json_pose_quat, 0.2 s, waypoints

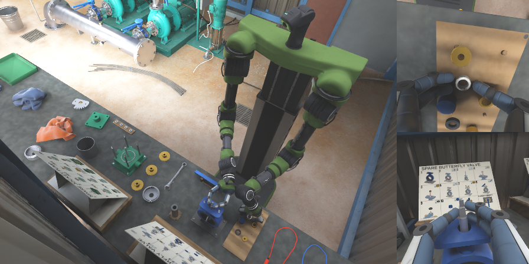R 595 34 1033, 100 -3 0, -3 -100 1, 10, tips 0 -14 145, 12 12 146, -12 14 147. L 450 198 810, 0 0 -100, -6 100 0, 31, tips 0 25 129, 12 -22 130, -12 -24 131. Base. Camera 1047 241 2207, -51 -35 -79, -60 80 3
{"right": {"position": [0.595, 0.034, 1.033], "rotation": [0.014, 0.707, -0.006, 0.707], "gripper": 0.010, "thumb": [0.000, -0.014, 0.145], "index": [0.012, 0.012, 0.146], "middle": [-0.012, 0.014, 0.147]}, "left": {"position": [0.450, 0.198, 0.810], "rotation": [0.000, 0.031, -1.000, -0.002], "gripper": 0.031, "thumb": [0.000, 0.025, 0.129], "index": [0.012, -0.022, 0.130], "middle": [-0.012, -0.024, 0.131]}, "base": [0.000, 0.000, 0.000]}

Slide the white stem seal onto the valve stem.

{"right": {"position": [0.582, 0.034, 1.033], "rotation": [0.014, 0.707, -0.007, 0.707], "gripper": 0.018, "thumb": [0.000, -0.019, 0.145], "index": [0.012, 0.018, 0.146], "middle": [-0.012, 0.019, 0.146]}, "left": {"position": [0.449, 0.199, 0.808], "rotation": [0.002, 0.031, -1.000, 0.000], "gripper": 0.025, "thumb": [0.000, 0.021, 0.129], "index": [0.012, -0.017, 0.130], "middle": [-0.012, -0.025, 0.131]}}
